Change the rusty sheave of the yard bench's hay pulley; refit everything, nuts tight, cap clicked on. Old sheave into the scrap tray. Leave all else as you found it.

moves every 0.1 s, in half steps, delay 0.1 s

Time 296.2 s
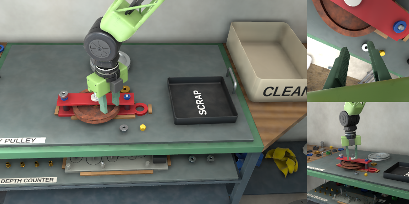C543 R470669425500600500575500566037e550526411

R401472539500560500500
R399486540501560502500
R401498539501558502500
R416516534501556502500
R435532528500556500500
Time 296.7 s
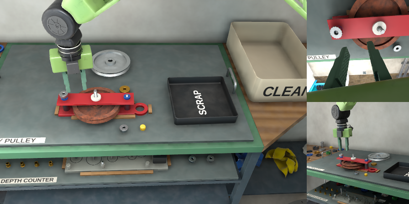C543 R444664435500600500599500516037e539542416

R461542516500554500500
R481546508501548502500
R496538500501540502500
R498526501501532502500
R500514500500518500500
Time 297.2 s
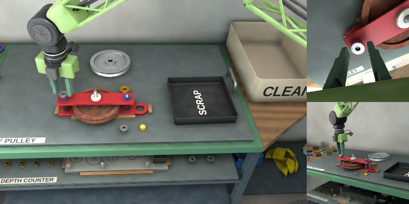C543 R436675438500600500596500471037e533552418

R502508499
hold
hold
hold
R500500500500500500463
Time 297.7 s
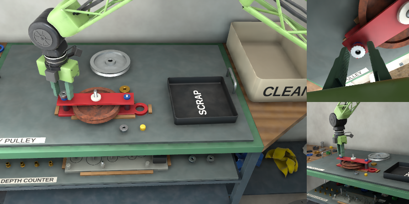C543 R437676438500600500594500467037e533553418

hold
hold
hold
hold
hold
